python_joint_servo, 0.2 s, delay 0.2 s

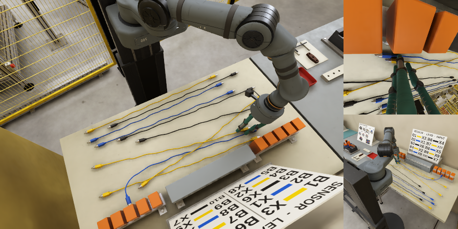R joints -12 -26 79 63 -29 58 -18, 565 236 884, -4 -26 -97, 77 -62 13, 30. Torso joints 937. Base. Camera 730 -166 1683, -42 17 -89, 44 90 -4
arm.servo_j([-0.203, -0.454, 1.387, 1.096, -0.507, 1.011, -0.319])
arm.gripper.move(0.030)
torso.move(0.937)
base.move(0.000, 0.000, 0.000)

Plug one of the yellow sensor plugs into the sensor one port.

arm.servo_j([-0.206, -0.449, 1.403, 1.083, -0.501, 1.001, -0.319])
